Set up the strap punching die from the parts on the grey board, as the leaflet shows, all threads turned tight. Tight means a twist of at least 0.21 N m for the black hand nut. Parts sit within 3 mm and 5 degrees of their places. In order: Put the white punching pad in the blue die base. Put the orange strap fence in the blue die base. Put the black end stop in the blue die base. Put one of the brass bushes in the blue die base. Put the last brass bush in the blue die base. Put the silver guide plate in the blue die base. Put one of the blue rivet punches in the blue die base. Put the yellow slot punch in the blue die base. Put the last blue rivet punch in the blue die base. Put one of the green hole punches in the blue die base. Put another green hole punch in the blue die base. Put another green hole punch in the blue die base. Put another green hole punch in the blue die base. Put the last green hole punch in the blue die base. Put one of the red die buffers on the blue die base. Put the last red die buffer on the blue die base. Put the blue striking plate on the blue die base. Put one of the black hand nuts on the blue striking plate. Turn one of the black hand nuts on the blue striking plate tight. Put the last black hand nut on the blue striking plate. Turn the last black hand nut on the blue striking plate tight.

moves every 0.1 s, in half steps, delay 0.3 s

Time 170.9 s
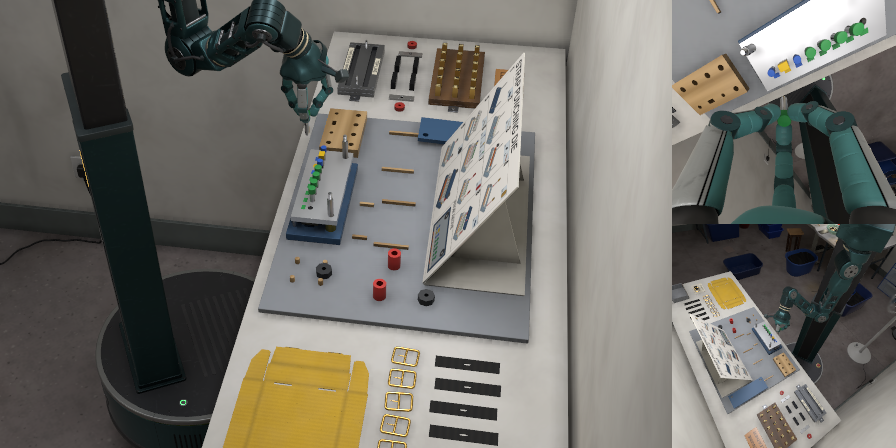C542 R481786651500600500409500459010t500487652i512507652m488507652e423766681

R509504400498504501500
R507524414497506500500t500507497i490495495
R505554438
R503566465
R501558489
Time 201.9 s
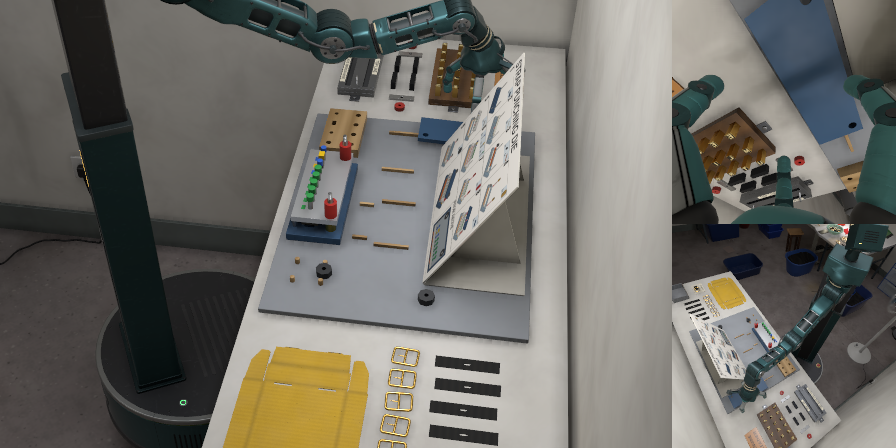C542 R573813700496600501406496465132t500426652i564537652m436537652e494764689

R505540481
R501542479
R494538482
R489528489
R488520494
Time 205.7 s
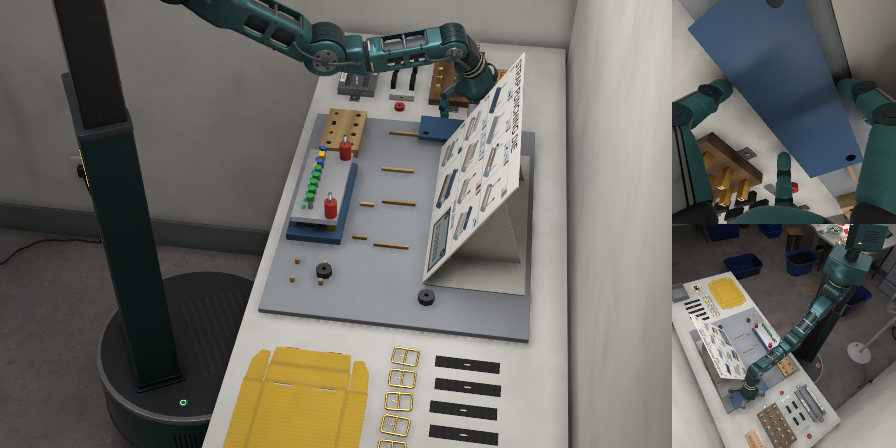C542 R571828696496600500407496464116t500434652i558533652m442533653e490771687

Rt500505500m510494500
Rt500503500m510494500
Rt500504500m510494500
Rt500505500m510494500
Rt500507500m510494499
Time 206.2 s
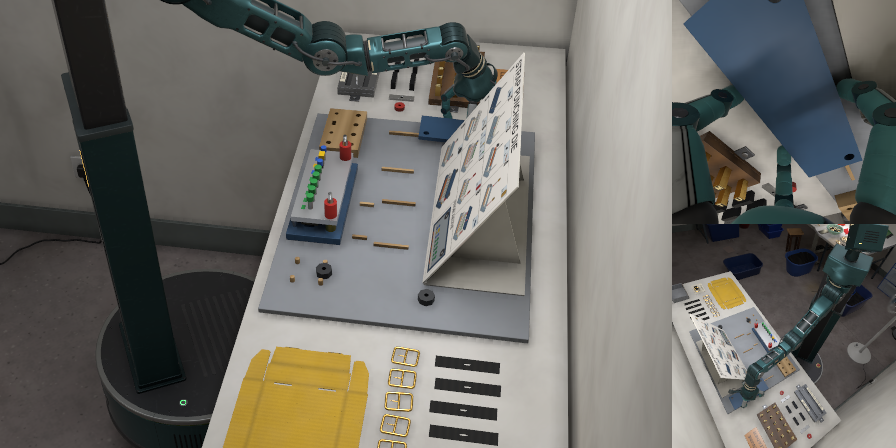C542 R570828696495600499407495463098t500446653i558533652m455526653e490770687

R499502498t500511500m511494499
R500502500t500511500m501500499
Rt500512500i498499501
R502502499t500504499i490494502m507496498
R500502500t500512496i476486501m521488494
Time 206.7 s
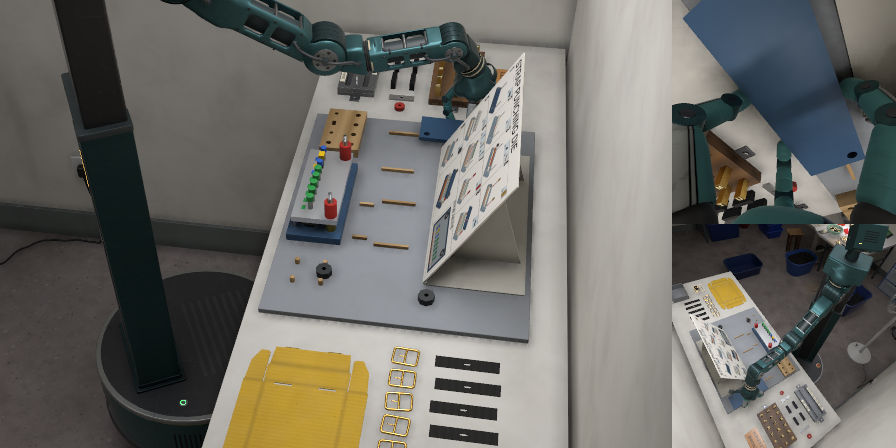C542 R570828696495600499407495463088t500456653i560535652m463522653e490771687

R501502502t500521492i462478497m531482488
Rt500523491i458476495m530483487
R501500502t500521493i454473493m530483487
Rt500517495i456475495m528485488
Rm526487488
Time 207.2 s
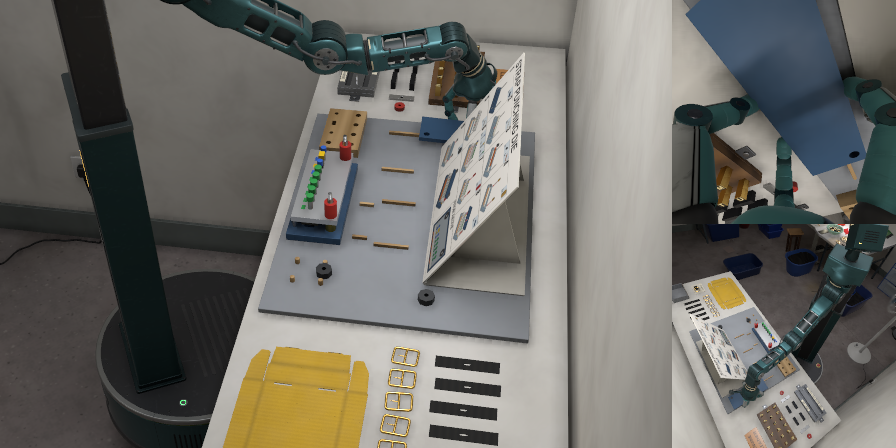C542 R570828697495600499407495463078t500465651i562536652m469518651e491770687

Ri456474495m525488488
Rm525489488
Ri456474495m526489488
Rm526490489
Rm526491489
Rt501514495m526492489
R502496499t501514495m527492489
R502488503t501514495m527493489
R503476510t501514495i456474495m526494489
R505458519t501513495i456474495m525495489
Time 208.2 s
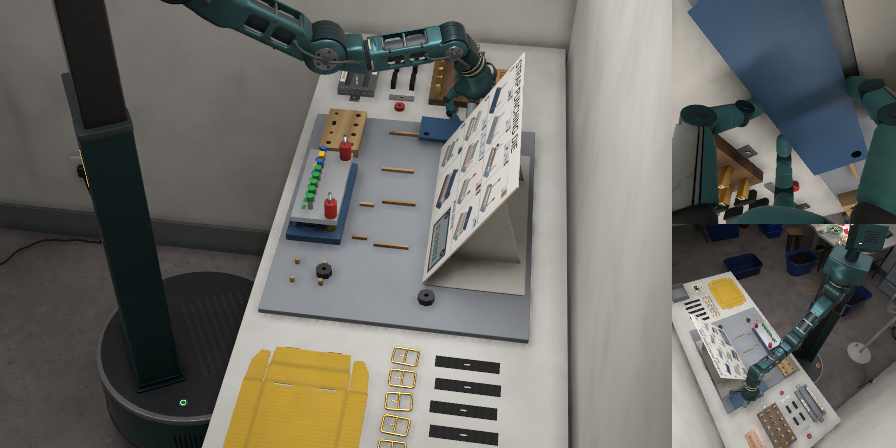C542 R570828697495600499407495464073t500469650i563536651m473516651e490770687

R503438528t501512495i456473495m524496489
R502418532t501511496i456473495m524497490
R488422534498494497500t501511496i456473496m524497491
R471436538498484497500t501511496i456473496m524498491
R452458537498476501500t501510496i456473495m523499491
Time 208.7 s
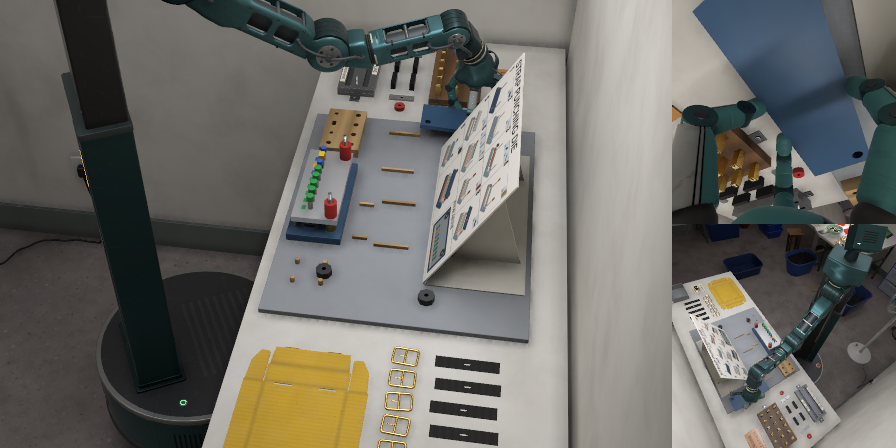C542 R571821702495600501407495464071t500471650i564537651m475515650e491769689

R445472530500472500500t501510496i456473495m523499491
R438482527500468500500t501510496i457473495m523500491
R435486527500466500500t501509496i457473495m523501491
R437484526499466498500t501509496i457473495m524501491
R437486526499468498500t501509496i457473495m524502491
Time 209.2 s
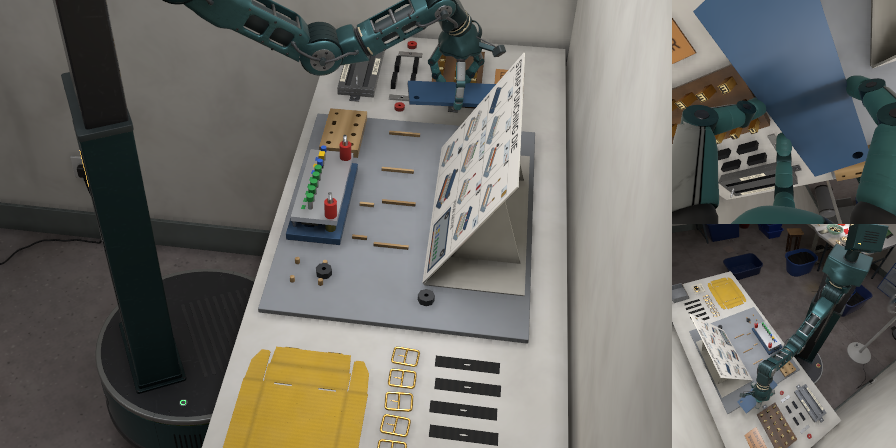C542 R560810711496600500416497446071t500471650i564537651m475515650e487774693

R438486527500468500500t501509496i457473495m524502491
R438486527500468500500t501509496i457472495m524502491
R437486526499468498500t501509497i457472496m524502492
R437486526499468498500t501509497i458472496m524502492
R447488523499472498500t501509497i458472496m524502492
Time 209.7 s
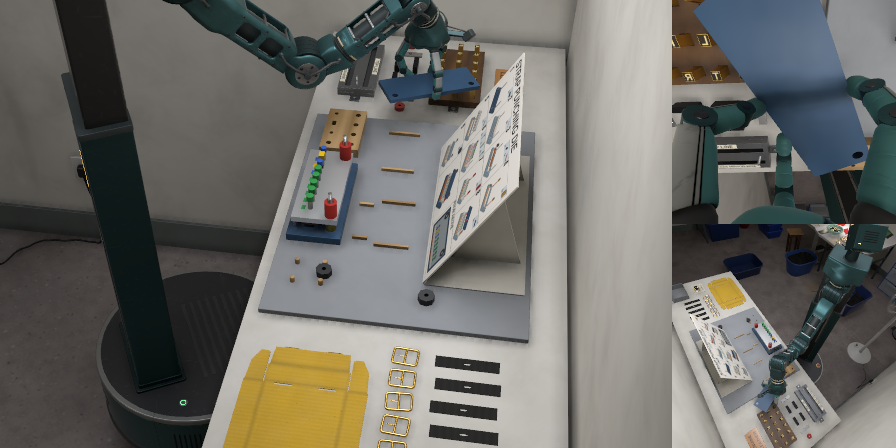C542 R543809719496600500436498423071t500471650i564537651m475515650e478784694

R459488516500480500500t501509496i458472495m524502491
R474490509498488501500t501509496i458472495m524502491
R490490503497494500500t501509496i458472495m524502491
Rt501509497i458472496m523503492
Rt501509497i458472496m523503492
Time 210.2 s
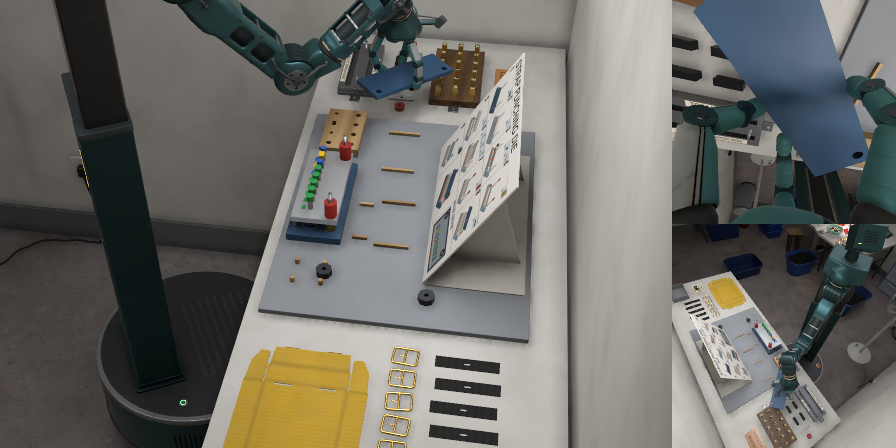C542 R530808725497600500457499410071t500471650i564537651m475515650e472789696

Rt501509497i458472496m523503492
Rt501509497i458472496m523503492
R497490500498500497500t501510497i459472496m523503492
R496490498t501510496i459472495m523503492
Rt501510496i459472495m523503492
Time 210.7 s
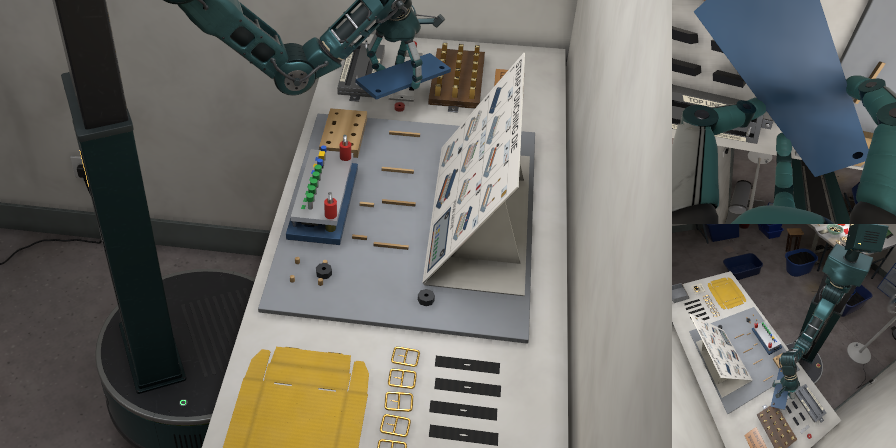C542 R529808725496600500459498409072t500471650i564537651m475515650e472789696

R497490500t501510496i459472495m523503492
Rt501509496i459472495m523503492
Rt501509496i459471495m523503492
Rt501509496i459471495m523503492
R497484500t501510496i459471495m523503492e503490500
R497472500t501510496i459471495m523503492e503480500
R497460500498500497500t501510496i459471495m523503492e503468500
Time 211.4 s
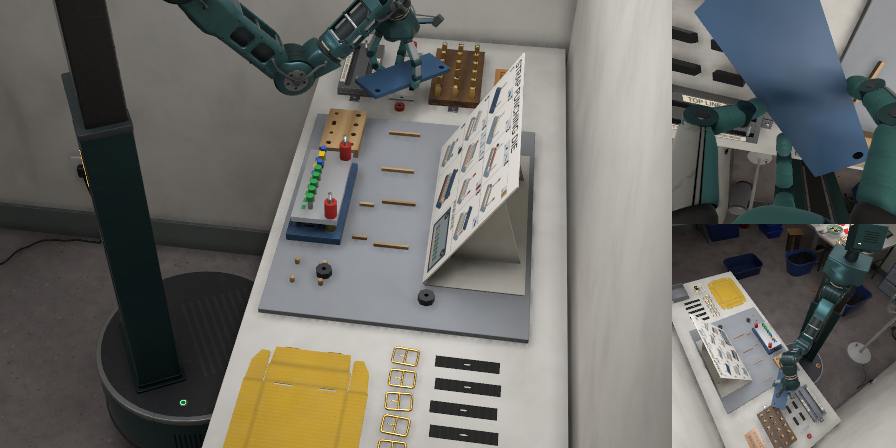C542 R529808725497600500459498409071t500471650i564537651m475515650e472789696

R497450500t501510496i460471495m523503492e504460502
R497442500t501510496i460471495m523503492e507454502
R499440498t501510496i460471495m523503492e508452501
R499446498t501510496i460471495m523503492e506454501
R496452498t501510496i460471495m523503492e503458500
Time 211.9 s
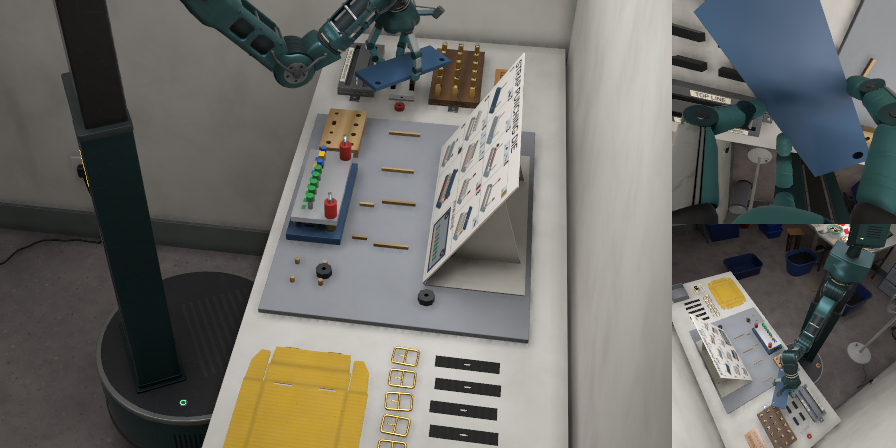C542 R529802725497600500459498409071t500471650i564537651m475515650e472783696

R496456498t501510496i460471495m523503492e500460500
R497454500t501510496i460471495m523503492e503458500
R497450500t501510496i460471495m523504492e504456502
R497448500t501510496i460471495m523504492e504456502
R497450500t501510496i460471495m522504492e504456502
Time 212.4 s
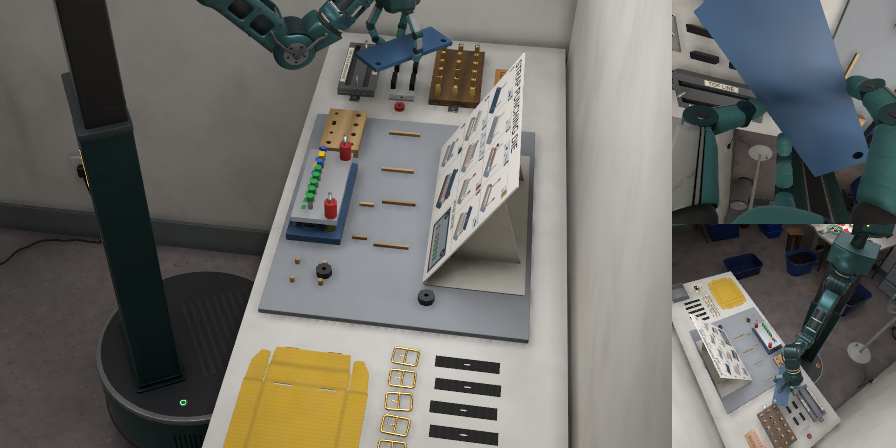C542 R529789725497600499459498409071t500471650i564537651m475515650e472772697

R497452500t501510496i461471495m522504492e503456500
R497450500t501510497i461471496m522504493e503456500
R497450500t501510496i461470495m522504493e503456500
R499450498t501510496i461470495m522504493e503456500
R499450498t501510496i461470495m522504493e503456500
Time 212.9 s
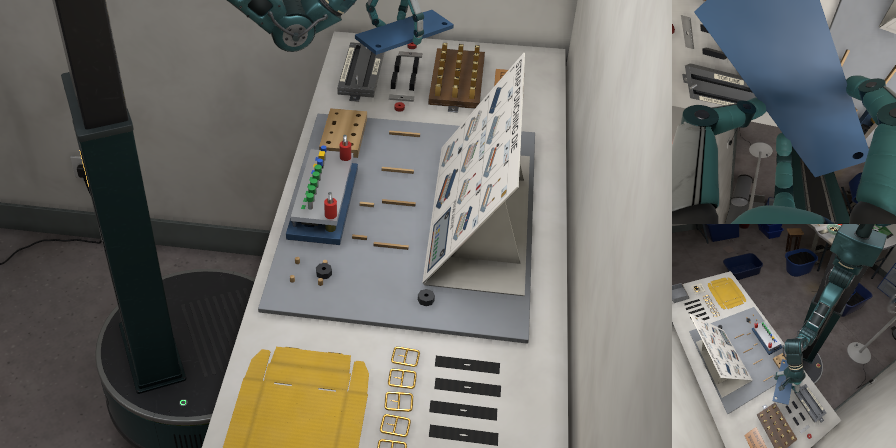C542 R529778725497600499459498409072t500471650i564537651m475515650e472761697

R497454500t501510496i461470495m522504493e501458502
R497464500t501510496i461470495m522504493e497462500
R496476498t501510496i461470495m522504493e494480499
Rt501510496i461470495m522504493
Rt501510496i461470495m522504493
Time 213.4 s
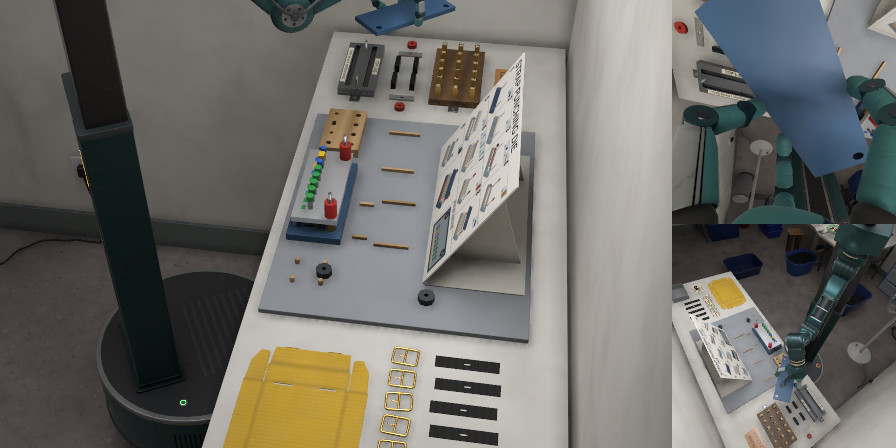C542 R529767725497600499459498409071t500471650i564537651m475515650e472749697

Rt501510496i462470496m522504494
Rt501510496i462470496m522504494
Rt501510496i462470496m522504494
Rt501510496i462470495m522504493 B498500497
R497490500t501510496i462470495m522504493 B492500490
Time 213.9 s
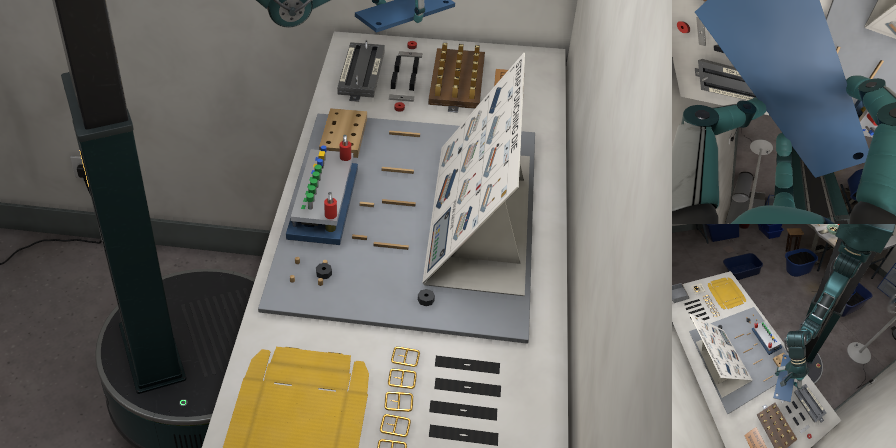C542 R529765725497600499459498409071t500471650i564537651m475515650e471747696

Rt501510496i462470495m522504493 B484500477
Rt501510496i462470495m522504493 B476501461
R491484492t501510496i462470496m522504493 B469502446
Rt501510496i462470496m522504493 B462503436
Rt501510496i462470496m522504493 B456504428
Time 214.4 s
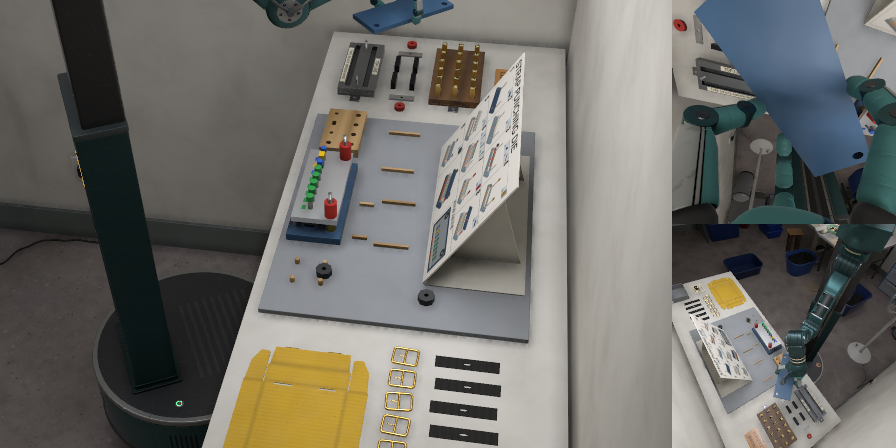C542 R527766723497600499457498410072t500471650i564537651m474515650e469747694

R495490496t501510496i462470496m522504493 B452505423
R494490499498502497500t501510496i462470496m522504493 B448505419
Rt501510496i462470496m522504493 B445506418
Rt501510496i462470496m522504493 B444506417
Rt501510496i462470496m522504493 B445506420
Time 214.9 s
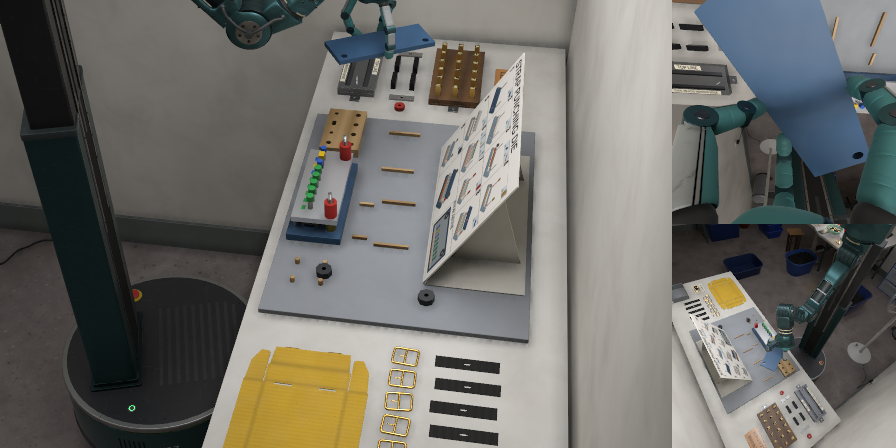C542 R513766687497600500439498421072t500471650i564537651m474515650e450747673

Rt501510496i462470496m522504493 B446506424
Rt501510496i462470496m522504493 B448506428
Rt501510496i462470496m522504493 B453505436
Rt501510496i462470496m522504493 B458504446
R502492506t501510496i462470496m522504493 B464504454
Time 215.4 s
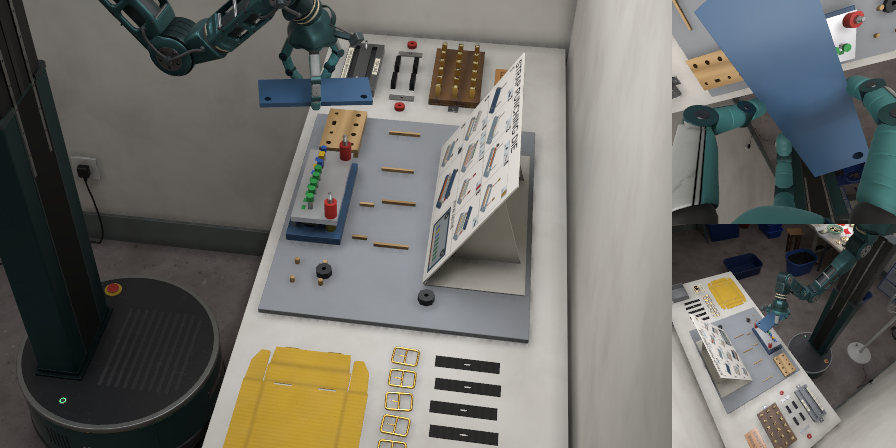C542 R481765646497600501417498444072t500471650i564537651m474515650e417747652

R504492505t501510496i462470496m522504493 B470503462
Rt501510496i462470496m522504493 B478503473
R504492502t501510496i462470496m522504493 B486502485
R505492504497498500500t501510496i462470496m522504493 B495502494
Rt501510496i462470496m522504493 B502502494
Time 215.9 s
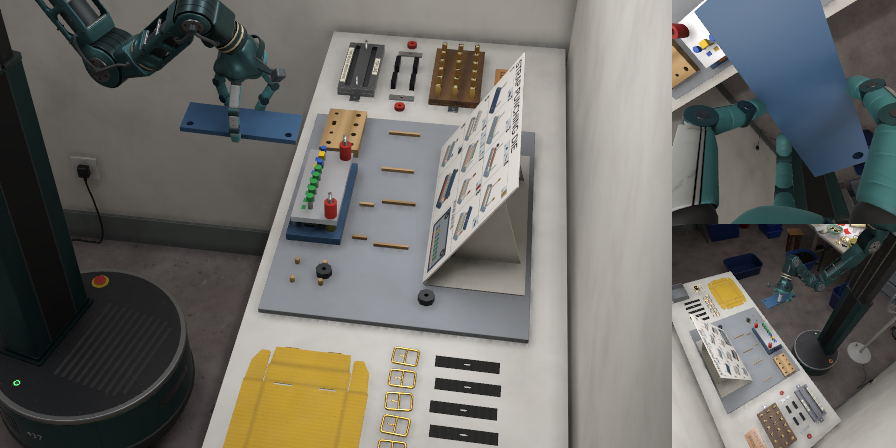C542 R451765625498600501407499463072t500471650i564537651m474515650e390747644

Rt501510496i462470496m522504493 B507502484
Rt501510496i462470496m522504493 B512502469
R496492495t501510496i462470496m522504493 B517501455
Rt501510496i462470496m522504493 B522501443
R495492494498502501500t501510496i462470496m522504493 B526500433
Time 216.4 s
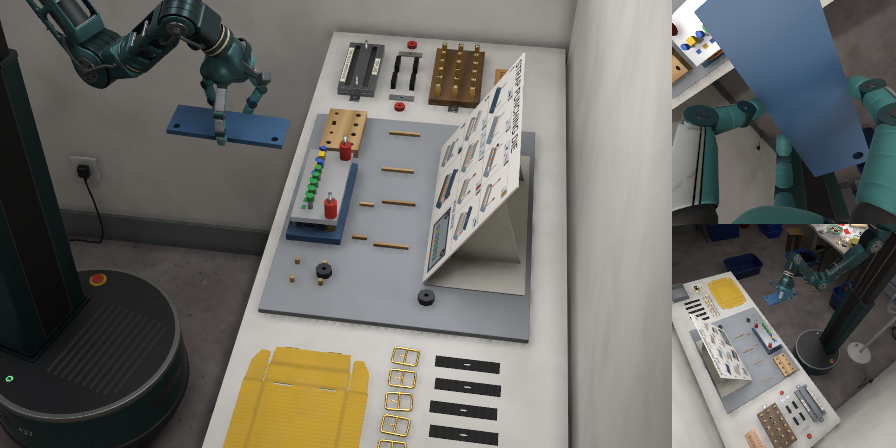C542 R448765622498600501406499465072t500471650i564537651m474515650e387747643

Rt501510496i462470496m522504493 B529499423
R499492498t501510496i462470496m522504493 B531499414
Rt501510496i462470496m522504493 B534498410
Rt501510496i462470496m522504493 B535497407
Rt501510496i462470496m522504493 B536497406
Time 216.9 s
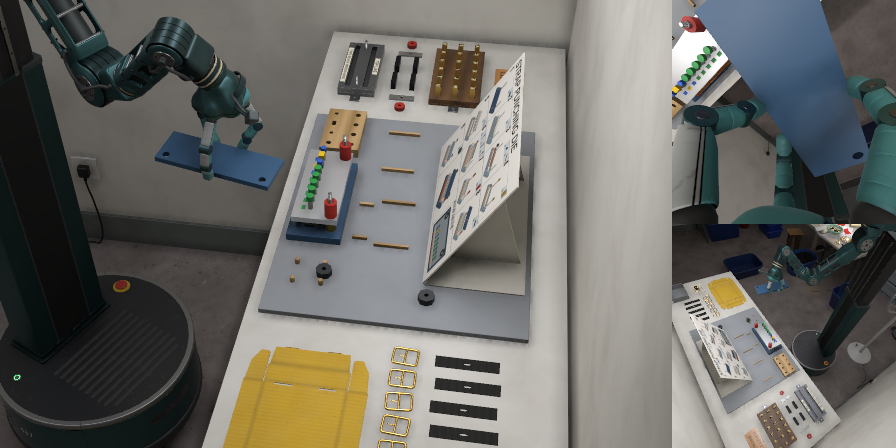C542 R446765594498600502401498483072t500471650i564537651m474515650e390747626

Rt501510496i462470496m522504493 B535497410
Rt501510496i462470496m522504493 B534496414
Rt501510496i462470496m522504493 B532496418
Rt501510496i462470496m522504493 B529497428
Rt501510496i462470496m522504493 B526497438
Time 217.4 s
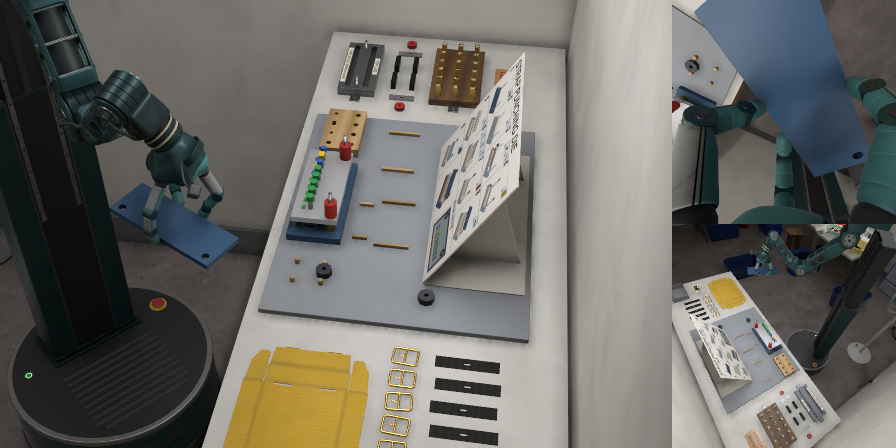C542 R431766552498600503401498513072t500471650i564537651m474515650e387747598

Rt501510496i462470496m522504493 B522497447
R499488506t501510496i462470496m522504493 B518498459
Rt501510496i462470496m522504493 B512498473
Rt501510496i462470496m522504493 B507498485
R502488509t501510496i462470496m522504493 B504498499
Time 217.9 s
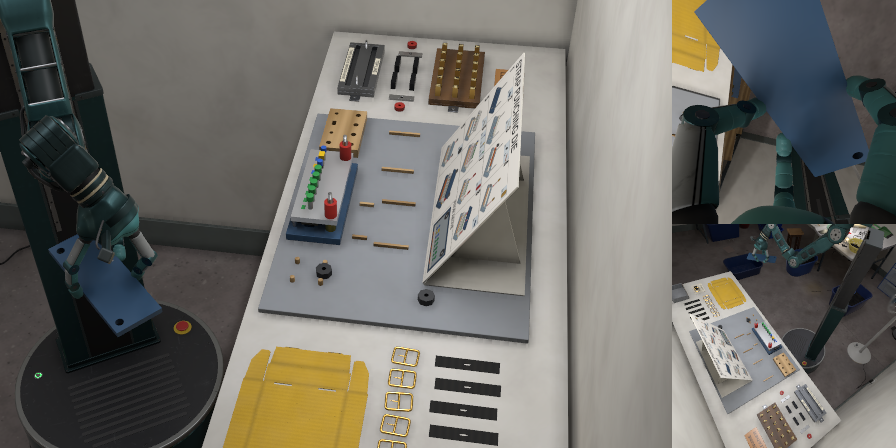C542 R410766521499600503407498537072t500471650i564537651m474515650e378747577

Rt501510496i462470496m522504493 B509498514
Rt501510496i462470496m522504493 B518499529
R506492498498498501500t501510496i462470496m522504493 B529499543
Rt501510496i462470496m522504493 B538500556
Rt501510496i462470496m522504493 B545501566
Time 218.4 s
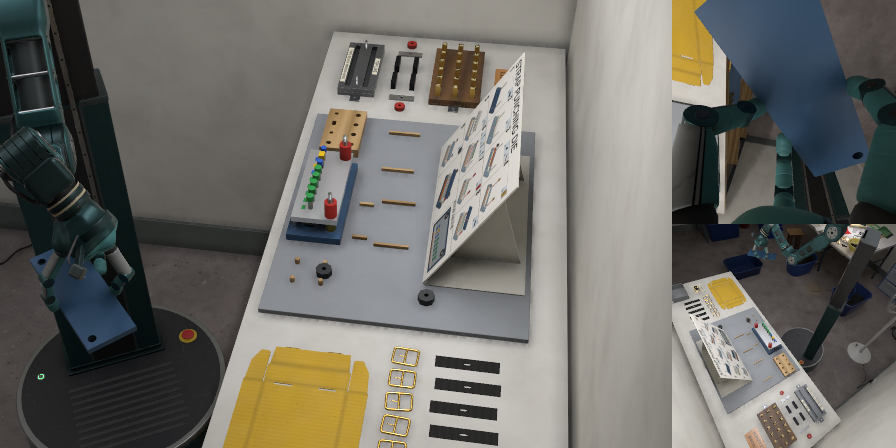C542 R406765516500600503409499541072t500471650i564537651m474515650e377747572

R506496498t501510496i462470496m522504493 B550502573
Rt501510496i462470496m522504493 B552503577
R502488509497500502500t501510496i462470496m522504493 B552503577
Rt501510496i462470496m522504493 B551503575
R498490504497500502500t501510496i462470496m522504493 B546503568
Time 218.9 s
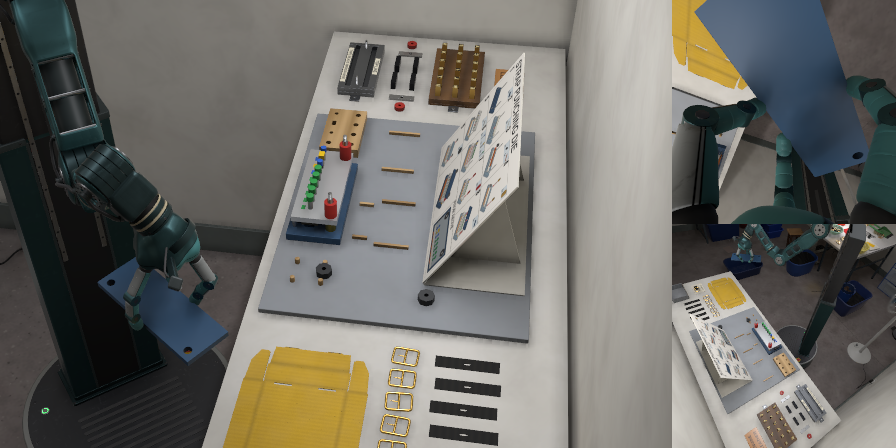C542 R440766508499600503402499521072t500471650i564537651m474515650e400747559

Rt501510496i462470496m522504493 B540502560
Rt501510496i462470496m522504493 B533502548
R491486504t501510496i462470496m522504493 B524501536
Rt501510496i462470496m522504493 B513501521
Rt501510496i462470496m522504493
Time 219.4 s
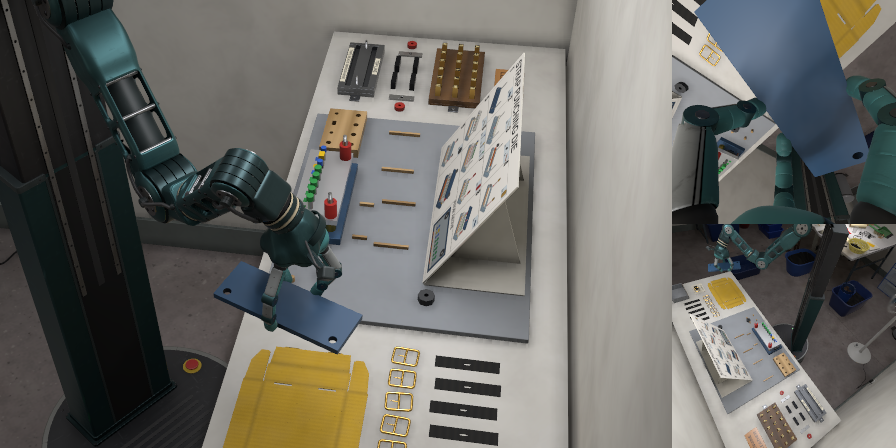C542 R485766511498600502400498495072t500471650i564537651m474515650e432747549

R488486504t501510496i462470496m522504493
Rt501510496i462470496m522504493
Rt501510496i462470496m522504493
R502492499t501510496i462470496m522504493
Rt501510496i462470496m522504493
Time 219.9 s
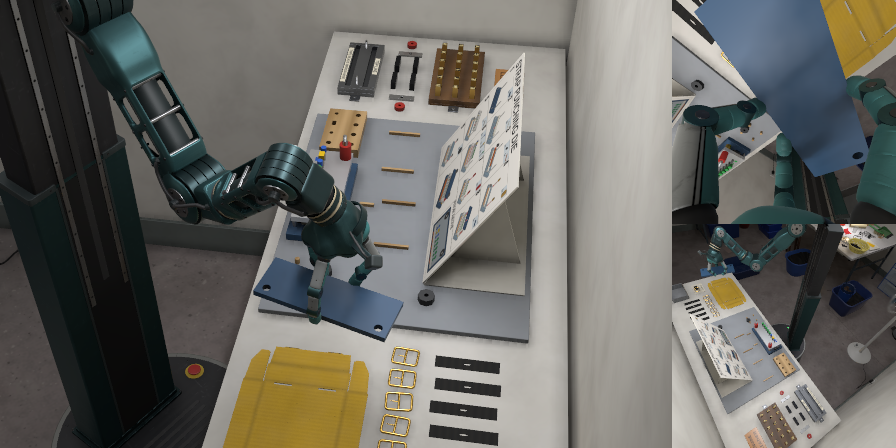C542 R496765514498600502401498488072t500471650i564537651m474515650e441747549

Rt501510496i462470496m522504493
Rt501510496i462470496m522504493
Rt501510496i462470496m522504493
Rt501510496i462470496m522504493
R505492514497496500500t501510496i462470496m522504493
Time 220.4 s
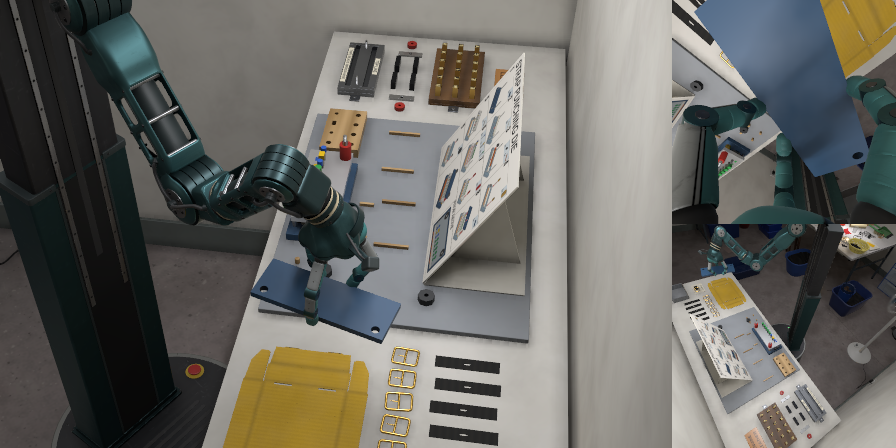C542 R495766514498600502401498489072t500471650i564537651m474515650e441747548

R522492536497484500500t501510496i462470496m522504493
R538492559498472501500t501510496i462470496m522504493
R546494580498464501500t501510496i462470496m522504493
R546496593499460498500t501510496i462470496m522504493
R540500598499458498500t501510496i462470496m522504493
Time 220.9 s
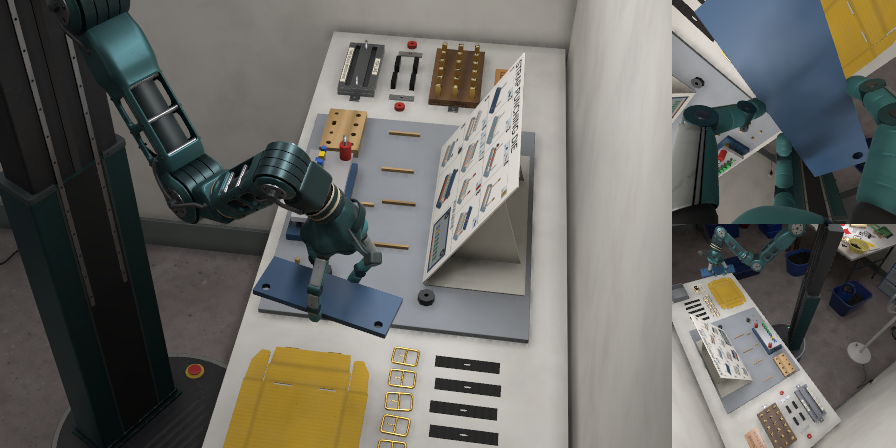C542 R497765517498600502401499483072t500471650i564537651m474515650e442747550

R534502597499456498500t501510496i462470496m522504493
R527506598500456497500t501510496i462470496m522504493
R523508599500456497500t501510496i462470496m522504493
R515512602499456498500t501510496i462470496m522504493
R509514604499456498500t501510496i462470496m522504493
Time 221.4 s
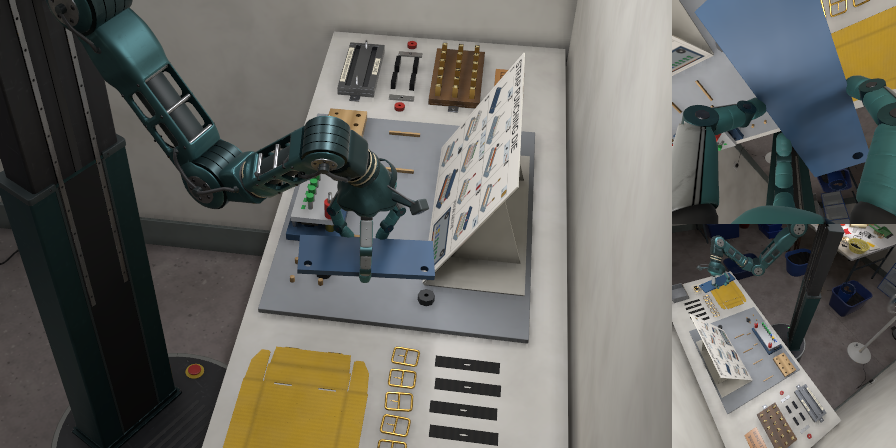C542 R509767541498600502415499448072t500471650i564537651m474515650e449747559

R502516602500456497500t501510496i462470496m522504493
R497518601499456496500t501510496i462470496m522504493
R490520599499456496500t501510496i462470496m522504493
R484522598500456497500t501510496i462470496m522504493
R479524597500458497500t501510496i462470496m522504493
